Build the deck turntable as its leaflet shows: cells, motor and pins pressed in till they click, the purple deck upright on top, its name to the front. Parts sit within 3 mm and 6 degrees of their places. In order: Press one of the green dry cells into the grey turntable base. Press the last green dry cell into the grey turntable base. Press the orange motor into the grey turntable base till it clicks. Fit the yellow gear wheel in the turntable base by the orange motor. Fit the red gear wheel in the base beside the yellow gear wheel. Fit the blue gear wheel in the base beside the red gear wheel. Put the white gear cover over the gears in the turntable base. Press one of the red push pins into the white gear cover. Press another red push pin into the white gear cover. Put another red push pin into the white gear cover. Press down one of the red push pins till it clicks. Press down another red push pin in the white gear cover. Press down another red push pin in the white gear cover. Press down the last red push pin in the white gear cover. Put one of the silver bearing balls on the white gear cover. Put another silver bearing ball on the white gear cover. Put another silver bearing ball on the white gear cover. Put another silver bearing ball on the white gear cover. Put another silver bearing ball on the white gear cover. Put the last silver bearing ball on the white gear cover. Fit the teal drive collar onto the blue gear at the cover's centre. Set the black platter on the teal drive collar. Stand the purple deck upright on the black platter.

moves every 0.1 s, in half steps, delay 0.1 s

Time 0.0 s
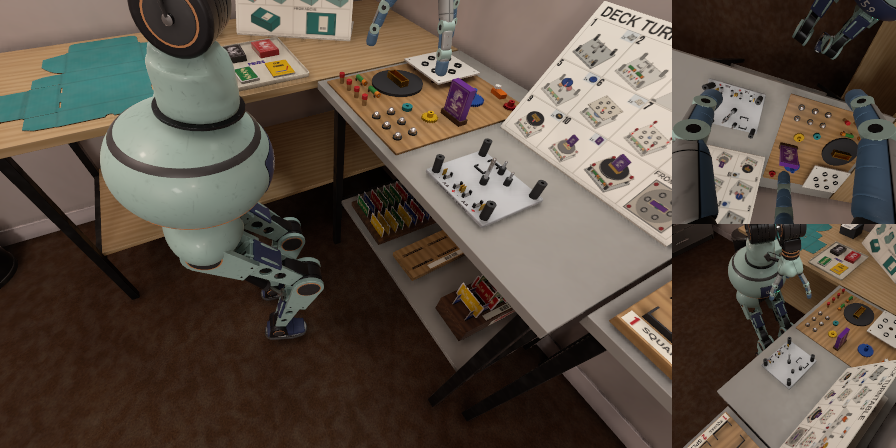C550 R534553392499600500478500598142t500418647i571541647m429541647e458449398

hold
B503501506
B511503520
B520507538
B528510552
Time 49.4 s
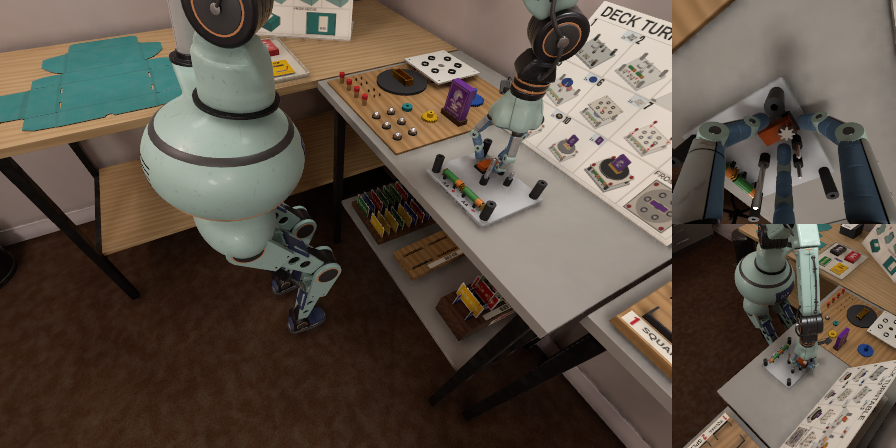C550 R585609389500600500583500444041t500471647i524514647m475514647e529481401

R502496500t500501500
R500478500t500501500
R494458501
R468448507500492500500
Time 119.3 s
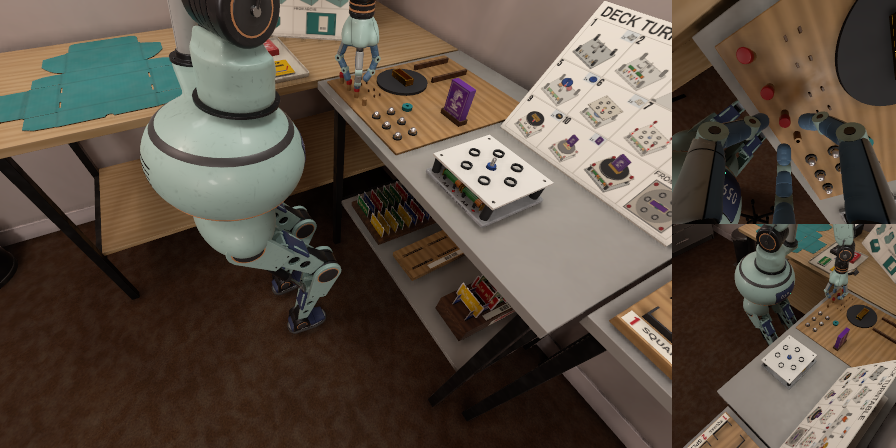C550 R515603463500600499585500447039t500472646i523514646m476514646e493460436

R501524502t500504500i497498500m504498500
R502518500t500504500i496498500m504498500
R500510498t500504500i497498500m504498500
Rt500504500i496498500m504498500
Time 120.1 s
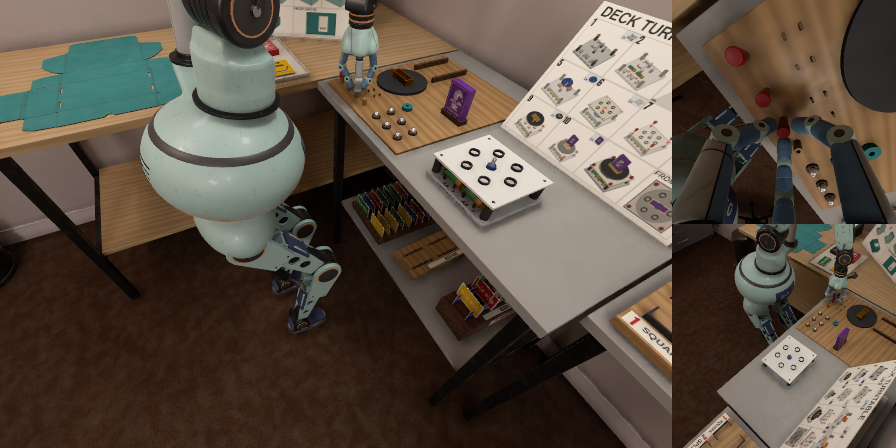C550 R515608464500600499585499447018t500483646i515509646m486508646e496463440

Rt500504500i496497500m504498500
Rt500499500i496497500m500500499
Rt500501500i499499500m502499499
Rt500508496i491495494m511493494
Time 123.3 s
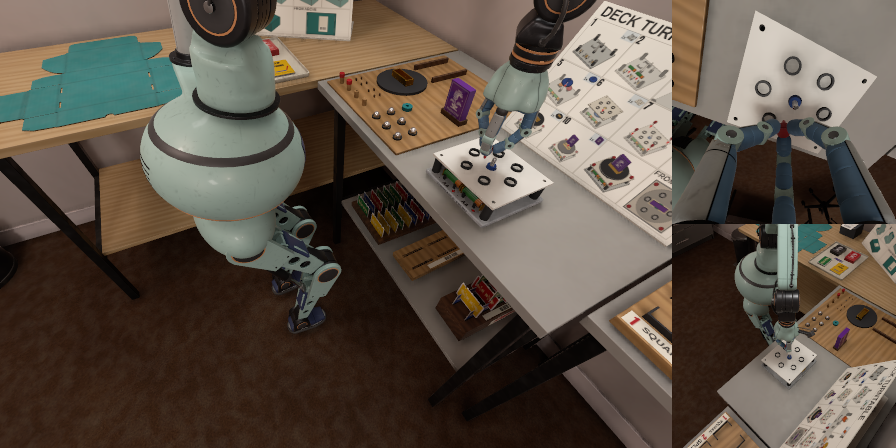C550 R571590372499600500532501405009t500487646i510506646m489506646e514467397

R498518405498516500500
R496518429498512500500
R497518452498508500500
R497512477
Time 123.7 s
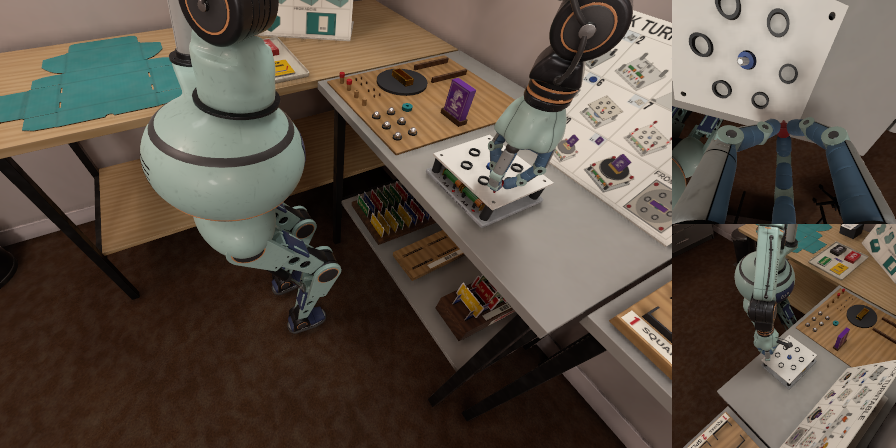C550 R571594354499600500523500403009t500487646i510506646m489506646e517471387

hold
hold
hold
hold
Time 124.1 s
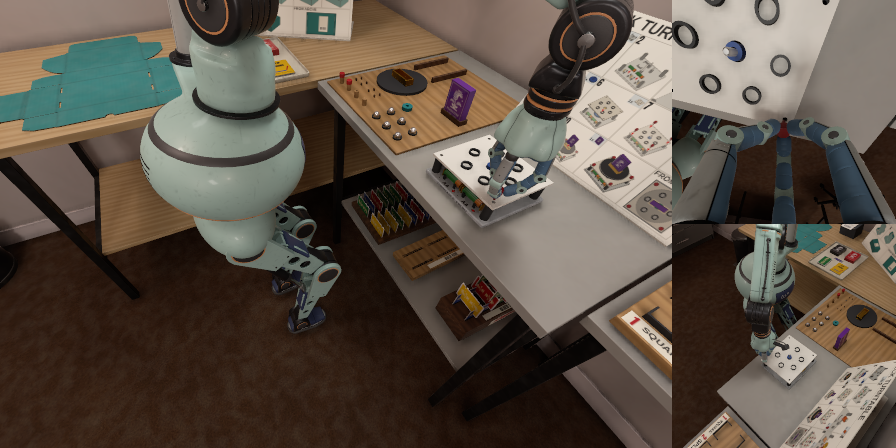C550 R570595352499600500522500402009t500487646i510506646m489506646e518472385

R502502499
R503504497500498500500
R500506498
R500508498
R500508500
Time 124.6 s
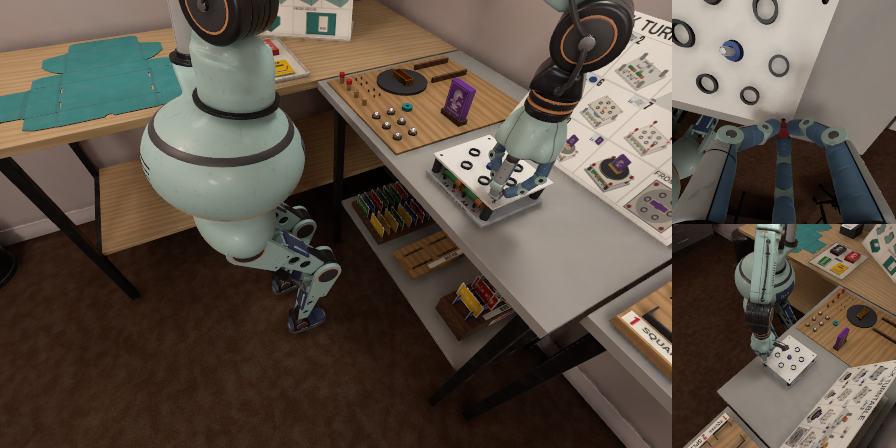C550 R571596351499600500523500403009t500487646i510506646m489506646e518473385

R500508500t500519489m520485485
R498504501
R496502501
hold
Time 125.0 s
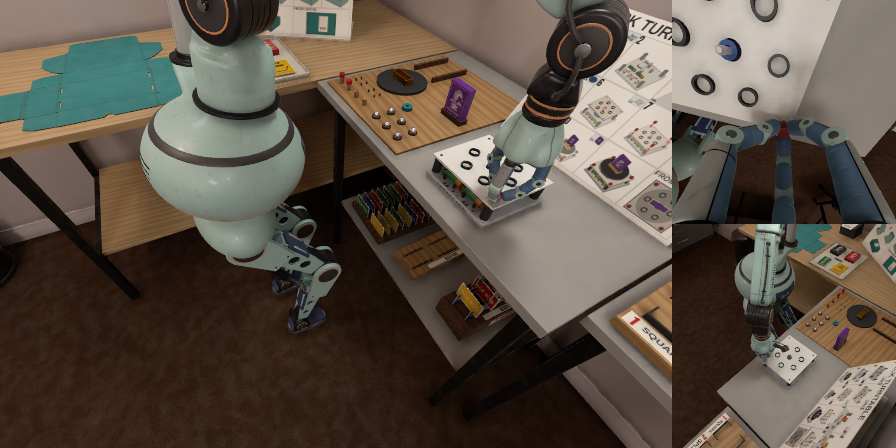C550 R571598351499600500523500403009t500487646i510506646m489506646e519473384

R500504500
R500506500
R500508500
hold
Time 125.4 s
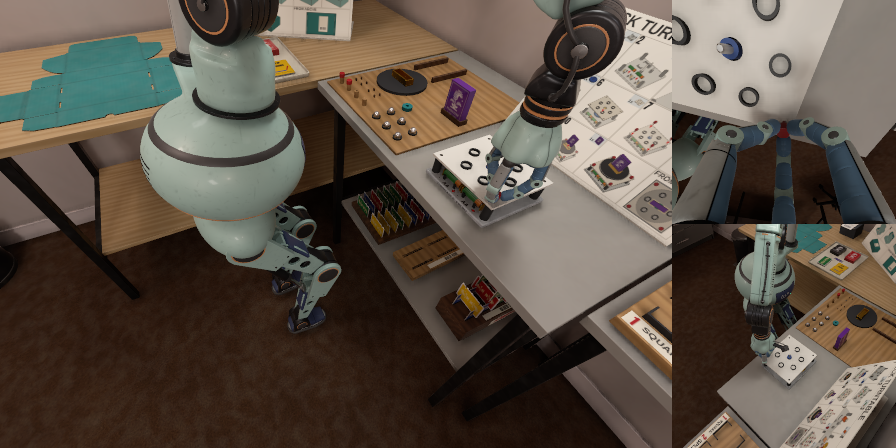C550 R570598351499600500523500403009t500487646i510506645m489506646e519473384

hold
hold
hold
hold
R500504500
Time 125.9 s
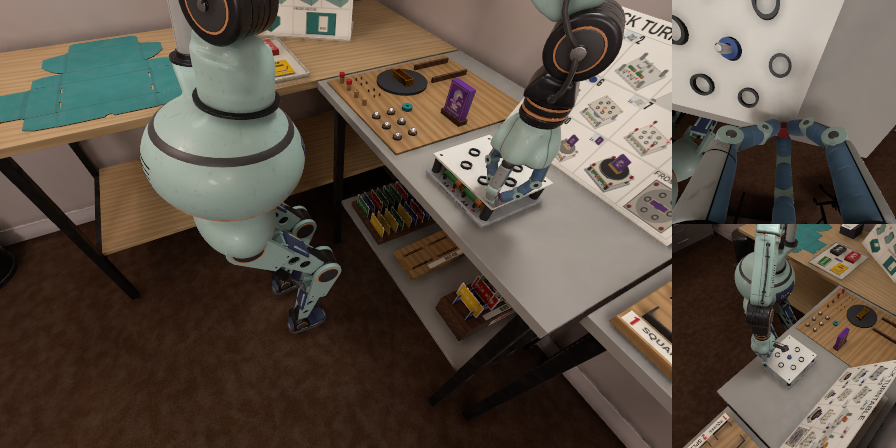C550 R570599351499600500523500403009t500487646i510506645m489506646e519474384

R502506500
R502506500
hold
hold
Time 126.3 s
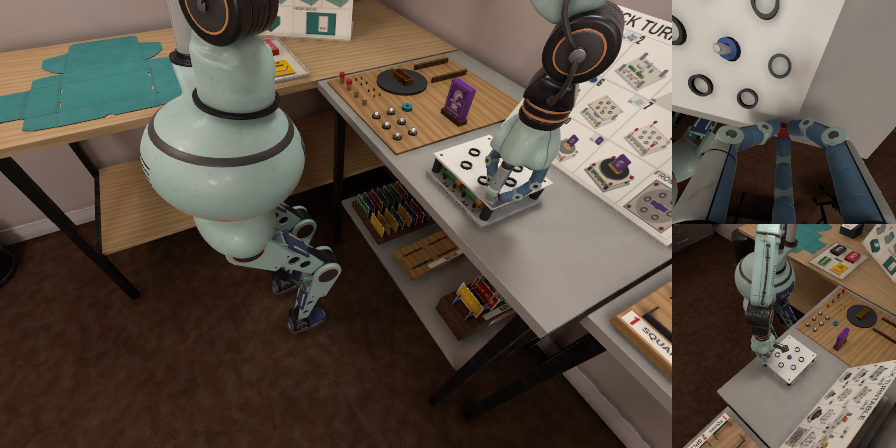C550 R570599351499600500523500403009t500487646i510506645m489506646e519474384

R500506500
R500512500500500502500
R500516500
R502520500
R500518500
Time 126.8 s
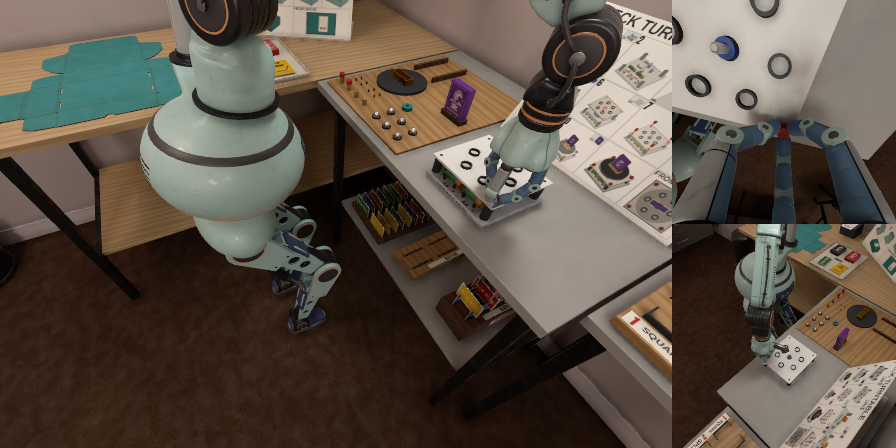C550 R570600351499600499523500403009t500487646i510506645m489506646e520475384

hold
R500508500t500517490i479487485m523487484
R500502500
hold
hold
